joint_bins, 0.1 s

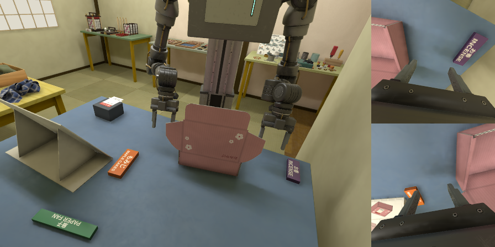R joints -12 17 -24 122 14 -86 20, 368 -230 123, 35 -2 -94, 8 100 1, 70. L joints -6 11 -27 117 51 -92 -31, 384 226 123, 28 -4 -96, 17 99 0, 79. Torso joints 933. Base. Camera 1018 -50 586, -83 -10 -55, -16 99 6

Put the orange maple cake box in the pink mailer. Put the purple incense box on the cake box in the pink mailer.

133 114 151 121 124 123 105 178 130 128 141 124 127 119 114 183 128 128 128 128
